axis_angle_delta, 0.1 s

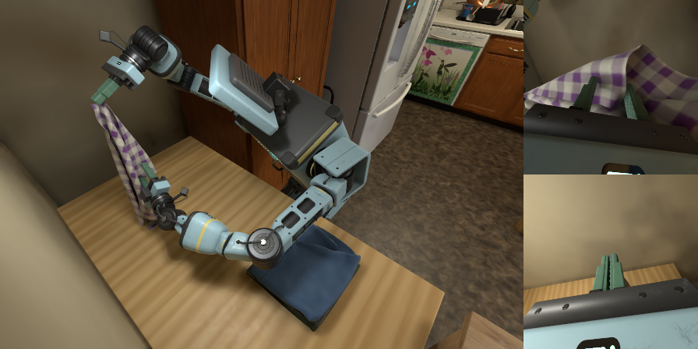R 630 -136 1325, 87 24 -43, 27 -96 0, 2. L 604 -134 1052, 9 -94 32, 46 -24 -85, 44. Base. Camera 609 633 1644, -38 -61 -69, -84 55 -2

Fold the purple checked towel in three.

right position: 0.0 0.0 0.0; gripper: 0.3
left position: 0.2 0.1 -0.5; rotation: 0.34 -0.36 0.87 0.6; gripper: 3.7
base: 0.0 0.0 0.0
